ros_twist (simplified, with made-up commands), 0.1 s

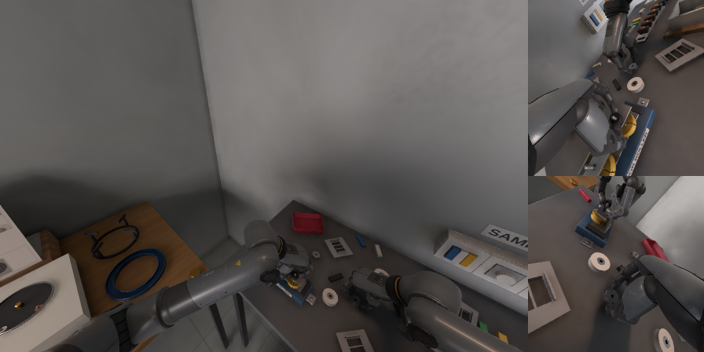R 435 -218 17, 1 0 -100, 68 73 1, 11, tips 17 28 123, 25 64 124, 6 45 63, -14 43 57. L 446 -28 62, 0 -1 -100, -42 91 -1, 8, tips 17 -29 107, 25 -62 109, 6 -44 68, -13 -42 61. Base. Camera 138 16 620, 83 15 -54, 18 -98 0

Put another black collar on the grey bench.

right_twist: {linear: {x: 0.000, y: 0.000, z: 0.000}, angular: {x: 0.00, y: 0.00, z: 0.00}}
right_gripper: {position: 0.000}
right_thumb: {thumb_x: -0.011, thumb_y: -0.091, thumb_z: 0.020}
right_index: {index_x: 0.010, index_y: 0.090, index_z: 0.020}
right_middle: {middle_x: 0.000, middle_y: 0.000, middle_z: 0.000}
right_ring: {ring_x: 0.000, ring_y: 0.000, ring_z: 0.000}
left_twist: {linear: {x: -0.001, y: 0.000, z: 0.067}, angular: {x: 0.00, y: 0.00, z: 0.00}}
left_gripper: {position: 0.005}
left_thumb: {thumb_x: 0.000, thumb_y: 0.000, thumb_z: 0.000}
left_index: {index_x: 0.000, index_y: 0.000, index_z: 0.000}
left_middle: {middle_x: 0.000, middle_y: 0.000, middle_z: 0.000}
left_ring: {ring_x: 0.000, ring_y: 0.000, ring_z: 0.000}
cmd_vel: {linear: {x: 0.000, y: 0.000}, angular: {z: 0.00}}
